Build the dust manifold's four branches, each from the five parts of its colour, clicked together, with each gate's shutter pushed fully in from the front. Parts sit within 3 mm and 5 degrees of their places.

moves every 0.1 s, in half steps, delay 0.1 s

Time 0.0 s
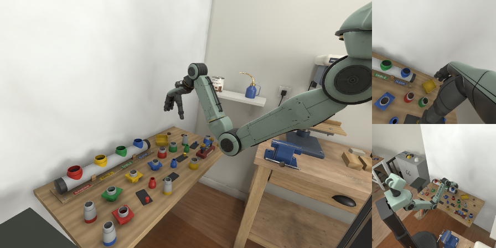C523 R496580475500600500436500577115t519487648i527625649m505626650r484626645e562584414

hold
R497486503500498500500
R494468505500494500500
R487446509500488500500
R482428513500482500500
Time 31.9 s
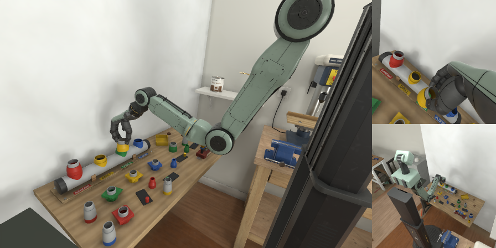C523 R433607437501600500412501547032t519529649i531580650m508582651r486552567e537570397

R413512477501504502500
R429520482501504502500
R456526489
R478528495
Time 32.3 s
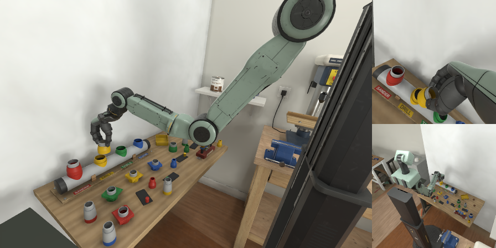C523 R415610432501600500413501550032t519529649i531580650m508582651r486552567e525564397

R494518500
hold
Rt505535488i498484495m499479490
Rt504528492i498487497m499482493
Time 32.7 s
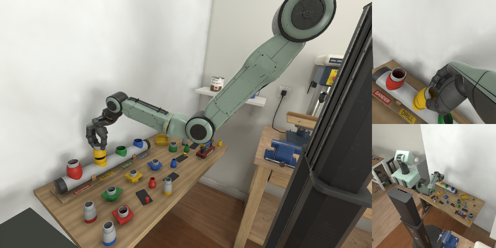C523 R414613432500600500413500550032t519529649i531580650m508582651r486552567e524564397

Rt504527493i498488497
Rt504527492
R500506500502500501500t503527492i498487496
R499516498507500502500
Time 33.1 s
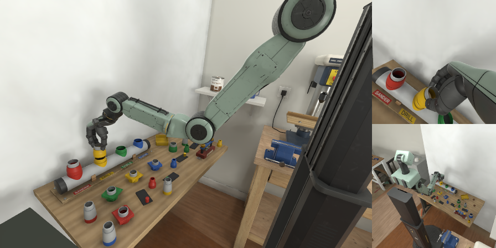C523 R414614432500600500413500550033t521529649i531581650m508582651r486552567e525564397

R499522496
R499522498
R500520500502500499500
R502522501
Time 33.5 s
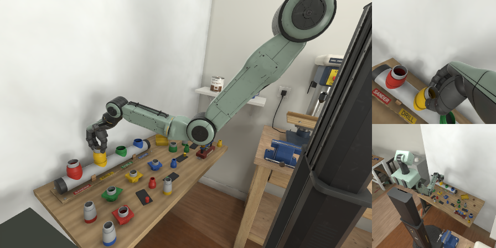C523 R413618432499600503413498550033t521529649i531580650m508582651r486552567e525565396

R500522500
R502524499
R504528499t502529491i498487496m499483492
R506540498t502533490i498485496m499481492
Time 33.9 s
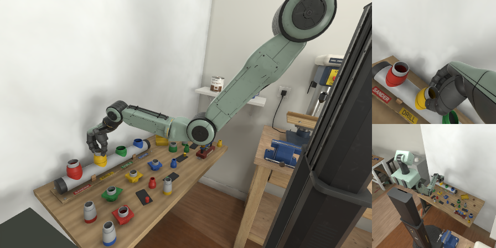C523 R413621432498600504413496550033t521529649i531580650m508581650r486552567e525565396

R506546498t503538487i498483495
R508544498498500494500t503539486m500480492
R506534498
R502522499
